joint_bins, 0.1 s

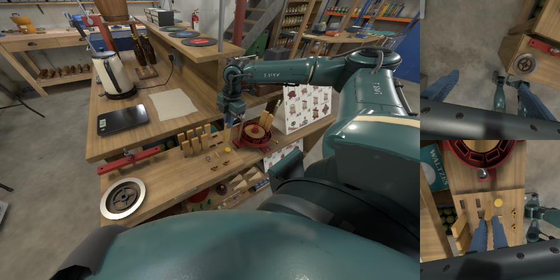R joints 108 71 -115 106 -87 81 -58, 423 -371 176, 0 0 -100, -100 -2 0, 11. L joints 132 49 -115 80 -65 103 -152, 482 332 408, 0 0 -100, 0 -100 0, 110. Torso joints 367. Base. Head -35 46. Camera 95 -46 555, 56 -40 -72, -58 -82 0

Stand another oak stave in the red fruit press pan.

129 143 130 129 125 133 103 0 128 128 128 128 128 128 128 255 128 128 128 128 128 128
